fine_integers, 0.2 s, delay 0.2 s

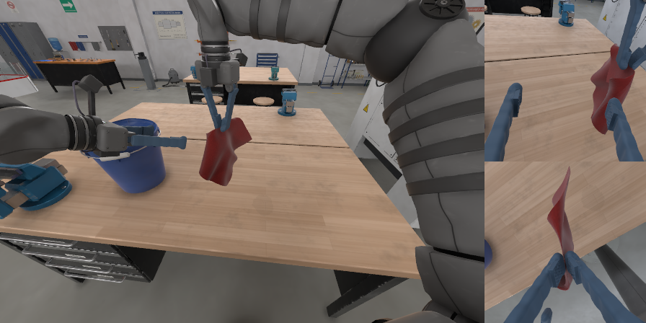R 540 -49 374, 0 0 -100, -65 -76 0, 2. L 539 113 357, 64 -62 -46, -69 -73 2, 124. Camera 104 -17 580, 77 -16 -61, -20 -98 0
54035,-4852,37356,29480,-10832,22,189,53911,11308,35716,22220,-8665,13410,12388

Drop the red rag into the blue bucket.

53935,-4647,38731,29505,-10764,22,0,47327,5168,36120,19527,-9912,14065,12388
